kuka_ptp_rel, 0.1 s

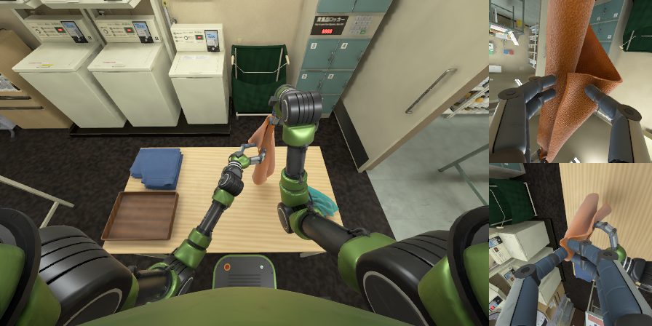R joints -15 25 134 -10 -94 -170, 597 -110 1386, 41 9 -91, -91 1 -41, 0, tips 0 -11 145, 12 3 146, -12 5 147. L joints -29 -4 106 -46 -31 -46, 604 -64 1186, 66 -73 -17, 72 68 -9, 44, tips 0 31 146, 12 -30 146, -12 -29 146. Torso joints 838. Base. Head 0 57. Camera 125 0 1831, 53 0 -85, 0 -100 0

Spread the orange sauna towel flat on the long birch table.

; hold
